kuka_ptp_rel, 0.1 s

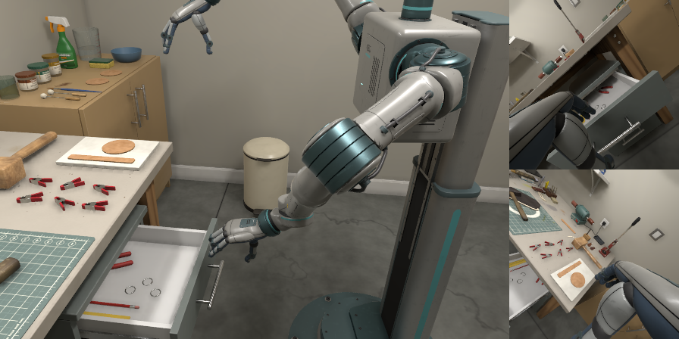R joints 152 42 41 104 -58 -62 61, 576 -165 564, 0 0 -100, 100 10 0, 93, tips 15 -10 122, 21 103 119, 4 105 123, -13 105 119, -28 101 98. L joints 81 45 40 115 -35 69 -74, 457 138 128, 27 -4 -96, -95 14 -27, 75, tips 15 -3 122, 21 -92 122, 4 -93 123, -12 -94 120, -28 -93 103. Torso joints 728. Camera 420 909 798, -2 -87 -49, -100 2 1

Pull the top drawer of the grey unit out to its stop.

L: PTP_REL {A1 -2.88, A2 -2.57, A3 0.25, A4 -4.80, A5 -0.87, A6 -1.02, A7 2.74}
L: GRIP(75.0)
